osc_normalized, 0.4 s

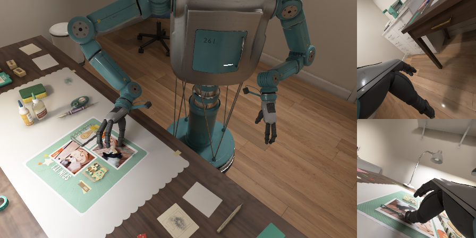R 484 -387 780, 71 -1 -70, 60 -50 62, 54, tips 17 20 124, 21 80 126, 5 97 127. L 330 207 695, 0 0 -100, -98 -18 0, 96, tips 15 12 123, 21 -106 124, 4 -106 125. Camera 1095 -197 1498, -72 4 -69, 1 100 4

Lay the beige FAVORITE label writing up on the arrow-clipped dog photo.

[-0.065, 0.030, 0.183, 0.000, 0.000, 0.000, -1.00, -0.005, -0.189, -0.051, 0.000, 0.107, -0.010, 0.000, 0.084, -0.002, 0.000, 0.000, 0.000, 0.000, 0.000, 0.000, -1.00, 0.000, 0.000, 0.000, 0.000, 0.000, 0.000, 0.000, 0.000, 0.000]
